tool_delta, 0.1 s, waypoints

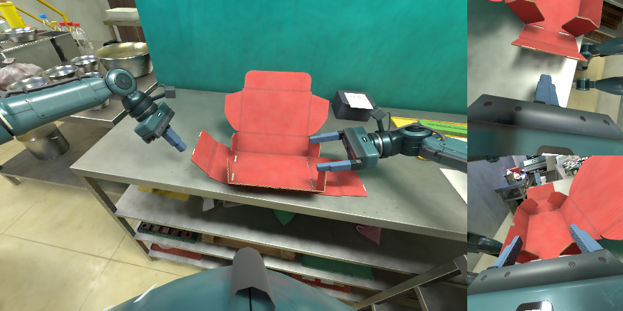R 225 354 382, -95 30 12, 12 -1 99, 96. L -150 366 421, 54 84 -7, -12 0 -99, 0. Base. Head 4 44. Camera 436, 0 69 72, 100 0 0

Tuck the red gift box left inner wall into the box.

R493497501500500500479 L500500504500500500501 B500500500
